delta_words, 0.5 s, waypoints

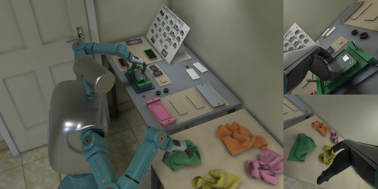R 134 1124 795, 0 100 0, 97 0 23, 96, tips 15 -12 123, 21 106 124, 4 106 125. L -48 1242 1567, 0 100 0, -91 0 -40, 50, tips 15 -15 125, 21 -79 125, 4 -82 125. Base. Camera 1318, -2 68 73, 100 2 0

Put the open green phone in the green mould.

R right 0 L right 1 down 9 near 1 tipaway 0 close 15t501489499i500506499m500504499
